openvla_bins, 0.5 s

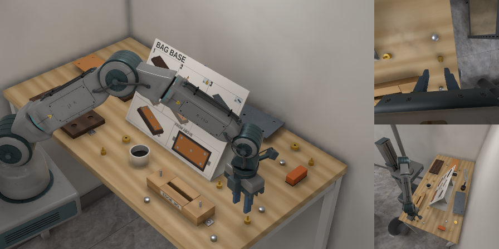R 149 216 1556, 0 79 62, 58 51 -64, 35. Base. Camera 1202, 0 -79 -62

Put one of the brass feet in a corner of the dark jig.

138 158 152 126 128 128 81 128 128 128
